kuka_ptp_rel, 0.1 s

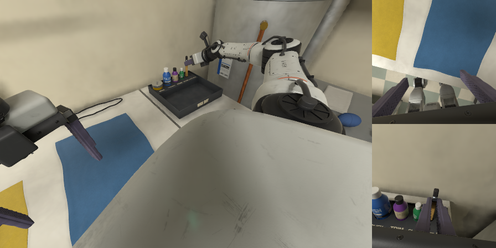R joints 91 91 -107 55 -47 21 -39, 490 -833 128, 79 -35 -50, -40 -92 0, 12. L joints 111 3 -88 90 -69 92 -92, 367 -64 201, 0 0 -100, 0 -100 0, 128. Torso joints 365. Base. Head -63 45. Camera 107 -72 476, 32 -62 -71, -89 -46 0

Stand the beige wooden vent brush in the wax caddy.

R: PTP_REL {A1 -0.91, A2 -0.43, A3 -0.85, A4 -0.41, A5 3.95, A6 -0.89, A7 -2.99}
R: GRIP(0.0)
